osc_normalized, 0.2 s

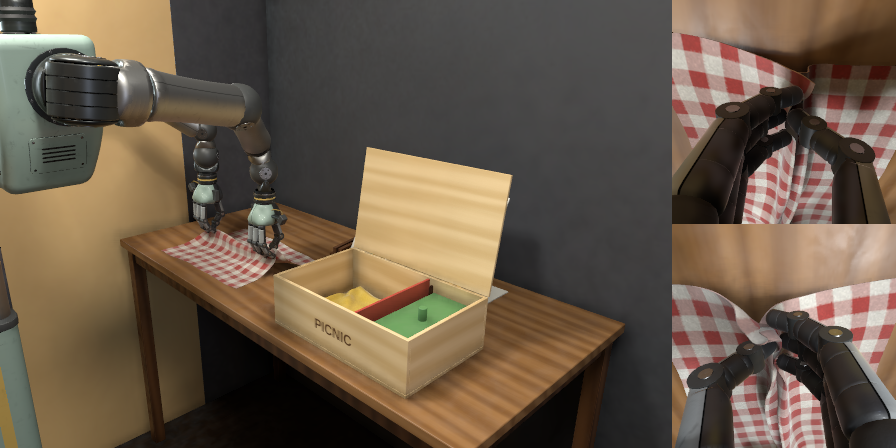R 595 2 858, -2 -1 -100, -100 -2 2, 0, tips 0 -15 143, 23 -5 145, 0 3 147, -23 -1 144. L 592 301 857, -2 2 -100, 100 1 -2, 0, tips 0 12 144, 23 6 144, 0 -5 148, -23 2 144. Base. Camera -266 -1195 1437, 65 69 -32, 73 -69 0

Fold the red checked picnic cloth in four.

[-0.015, 0.000, 0.095, 0.000, 0.000, 0.000, 1.00, 0.000, 0.000, 0.000, 0.000, 0.000, 0.000, 0.000, 0.000, 0.000, 0.000, 0.000, 0.000, -0.017, -0.002, 0.100, 0.000, 0.000, 0.000, 1.00, 0.000, 0.000, 0.000, 0.000, 0.000, 0.000, 0.000, 0.000, 0.000, 0.000, 0.000, 0.000, 0.000, 0.000, 0.000]
